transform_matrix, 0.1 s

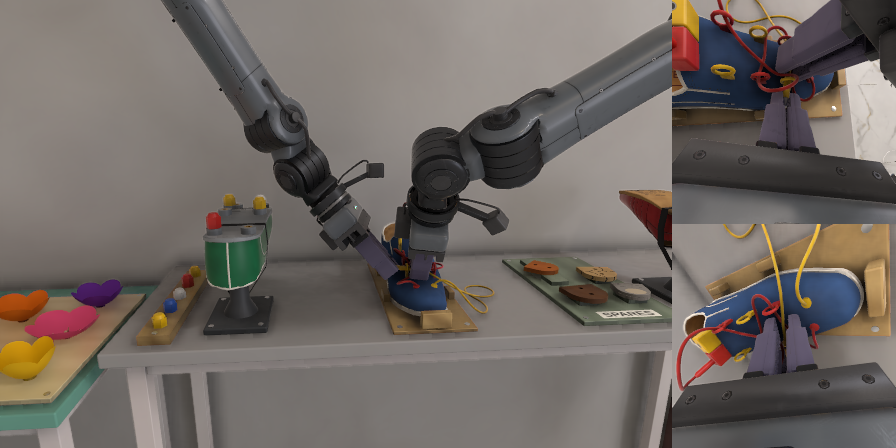R 351 7 73, 53 -3 -84, -82 20 -53, 12. L 366 56 68, -13 -64 -76, -98 20 0, 6. Base. Camera -310 172 311, 97 -5 -24, -6 -100 -2
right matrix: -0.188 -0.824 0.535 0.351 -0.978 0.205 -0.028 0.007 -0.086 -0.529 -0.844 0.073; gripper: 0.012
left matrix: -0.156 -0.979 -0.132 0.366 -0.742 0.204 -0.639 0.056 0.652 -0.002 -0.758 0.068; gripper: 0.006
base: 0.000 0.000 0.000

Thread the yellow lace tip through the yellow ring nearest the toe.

right matrix: -0.170 -0.822 0.543 0.351 -0.979 0.202 0.000 0.004 -0.110 -0.532 -0.839 0.071
left matrix: -0.161 -0.979 -0.125 0.368 -0.773 0.204 -0.600 0.068 0.613 0.000 -0.790 0.072; gripper: 0.000
